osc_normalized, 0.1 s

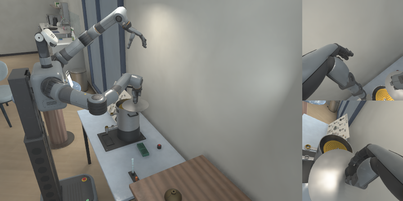R 584 -120 418, 0 0 -100, 37 93 0, 27, tips 16 22 123, 25 65 125, 6 65 124, -14 43 56. L 632 -24 780, 0 0 -100, -100 0 0, 96, tips 17 13 122, 29 -106 123, 6 -107 125, -18 -107 121. Base. Camera 174 -1391 1115, 34 82 -46, 93 -38 2

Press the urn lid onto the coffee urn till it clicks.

[-0.012, 0.139, 0.033, -0.001, -0.001, 0.082, 0.75, 0.000, 0.000, 0.000, 0.000, 0.000, 0.000, 0.000, 0.000, 0.000, 0.000, 0.000, 0.000, 0.000, 0.000, 0.000, 0.000, 0.000, 0.000, -1.00, 0.000, 0.000, 0.000, 0.000, 0.000, 0.000, 0.000, 0.000, 0.000, 0.000, 0.000, 0.000, 0.000, 0.000, 0.000]
